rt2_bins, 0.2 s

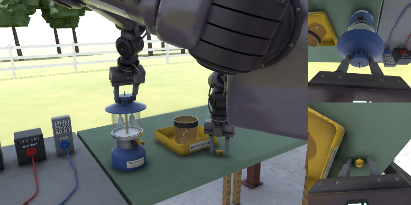R 326 -311 16, -1 0 -100, -98 -20 0, 45. L 571 -61 255, 42 -24 -88, 49 87 0, 53. Base. Camera -54 536 452, 62 -75 -25, -78 -63 -4

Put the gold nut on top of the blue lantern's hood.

0 128 128 128 128 129 128 225 128 128 128 128 128 128 74 128 128 128
